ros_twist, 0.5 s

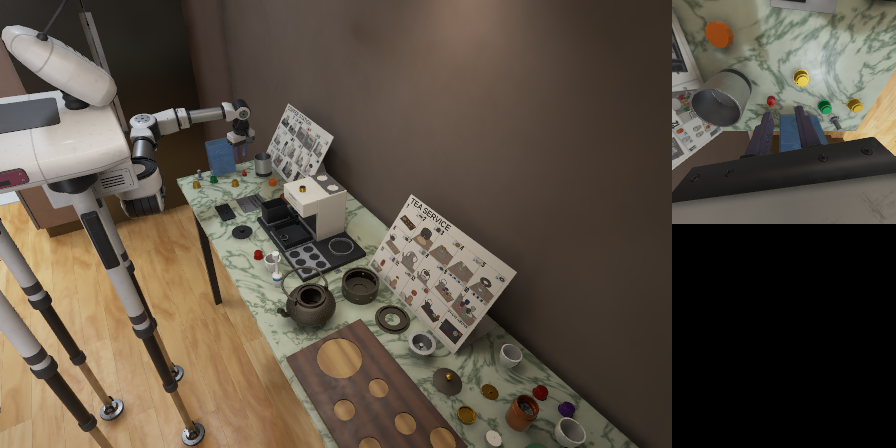R 688 376 146, -4 19 -98, -97 -25 0, 31. Base. Camera 193 -1096 964, 45 64 -62, 84 -54 4

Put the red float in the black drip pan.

twist: {linear: {x: 0.015, y: 0.041, z: -0.033}, angular: {x: 0.20, y: -0.02, z: -1.29}}
gripper: {position: 0.023}
cmd_vel: {linear: {x: 0.000, y: 0.000}, angular: {z: 0.000}}
